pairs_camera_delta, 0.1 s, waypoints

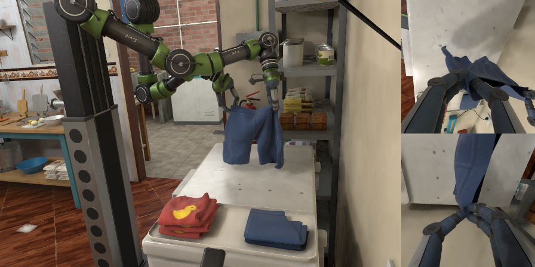R 287 -105 1218, 20 88 42, 7 -44 89, 0, tips 0 -9 145, 12 5 147, -12 5 147. L 131 -99 1309, 35 92 14, 92 -31 -25, 0, tips 0 5 147, 12 -6 147, -12 -6 148. Base. Camera 598, -9 -95 -30

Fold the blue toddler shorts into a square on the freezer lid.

R: position x=+7 y=+9 z=+8 rotation rx=+2.2 ry=+5.6 rz=+4.1 thumb thumb_x=+0 thumb_y=+10 thumb_z=-4 index index_x=+0 index_y=-8 index_z=-4 middle middle_x=+0 middle_y=-10 middle_z=-5 | L: position x=+2 y=-8 z=+5 rotation rx=+0.9 ry=-2.1 rz=+2.1 thumb thumb_x=+0 thumb_y=-15 thumb_z=-7 index index_x=+0 index_y=+10 index_z=-5 middle middle_x=+0 middle_y=+13 middle_z=-6 | base forward=+0 left=+0 turn_left=+0.0
